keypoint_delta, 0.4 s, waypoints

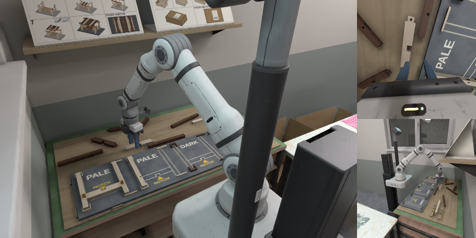R -217 688 934, 0 100 0, 70 -1 -72, 38. Base. Camera 751, -1 51 86, 100 1 0

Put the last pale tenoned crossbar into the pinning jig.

R495506531510499510486500492 B500500500
